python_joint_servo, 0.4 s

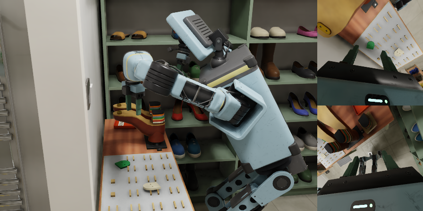R joints 33 104 30 135 -57 84 -123, 337 -304 288, 19 24 -95, -6 -96 -26, 66. L joints 152 34 -106 103 -65 87 -69, 482 150 243, 0 0 -100, -72 69 0, 65. Torso joints 363. Base. Camera 170 1432 723, 15 -93 -33, -99 -16 0
right.servo_j([0.573, 1.811, 0.523, 2.350, -0.988, 1.466, -2.150])
right.gripper.move(0.066)
left.servo_j([2.645, 0.598, -1.858, 1.801, -1.127, 1.512, -1.208])
left.gripper.move(0.065)
torso.move(0.363)
base.move(0.000, 0.000, 0.000)

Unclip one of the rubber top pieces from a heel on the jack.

right.servo_j([0.591, 1.343, 0.586, 2.405, -1.143, 1.622, -2.196])
left.servo_j([2.593, 0.640, -2.008, 1.842, -1.216, 1.356, -0.694])
